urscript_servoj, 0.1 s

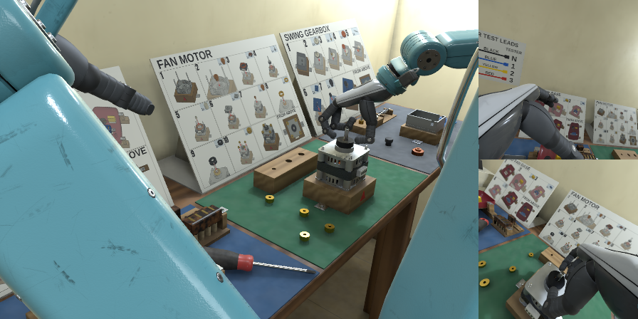R joints 26 57 -49 110 45 -45 40, 429 -228 122, -6 25 -97, 98 22 0, 23, tips 17 20 107, 17 73 108, 7 44 72. L joints -2 23 50 129 82 -86 33, 357 351 373, 32 -80 -50, -95 -30 -13, 96, tips 15 12 123, 21 -106 124, 4 -106 125. Torso joints 475. Base. Camera 6 528 484, 62 -65 -43, -72 -69 2
servoj([0.4533, 0.9983, -0.8472, 1.9237, 0.7881, -0.7835, 0.6922]) # right
rq_move(193) # right
set_thumb([0.017, 0.020, 0.107]) # right
set_index([0.017, 0.073, 0.108]) # right
set_middle([0.007, 0.044, 0.072]) # right
servoj([-0.0422, 0.4063, 0.8757, 2.2546, 1.4384, -1.5005, 0.5716]) # left
rq_move(0) # left
set_thumb([0.015, 0.012, 0.123]) # left
set_index([0.021, -0.106, 0.124]) # left
set_middle([0.004, -0.106, 0.125]) # left
set_torso([0.475])
set_base([0.000, 0.000, 0.0000])

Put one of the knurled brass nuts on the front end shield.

servoj([0.5435, 0.9585, -0.8861, 1.9320, 0.7885, -0.8665, 0.6787]) # right
rq_move(208) # right
set_thumb([0.017, 0.023, 0.107]) # right
set_index([0.017, 0.069, 0.108]) # right
set_middle([0.007, 0.044, 0.074]) # right
servoj([-0.0423, 0.4054, 0.8737, 2.2506, 1.4369, -1.4993, 0.5678]) # left
set_base([0.000, 0.000, 0.0001])
